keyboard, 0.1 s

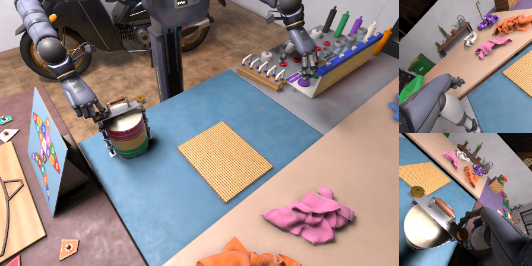R -341 589 576, -1 100 0, 68 1 -73, 6, tips -2 32 124, 32 61 124, 7 45 69, -10 42 62, -22 41 55. L 341 525 748, 0 100 0, -56 0 83, 96, tips 15 12 123, 21 -106 124, 4 -106 125, -13 -107 122, -28 -104 102. Base. Camera 818, 1 76 65, 100 -1 0

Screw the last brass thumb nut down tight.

R> x6 thumb 4 1 0 index -2 -2 -1
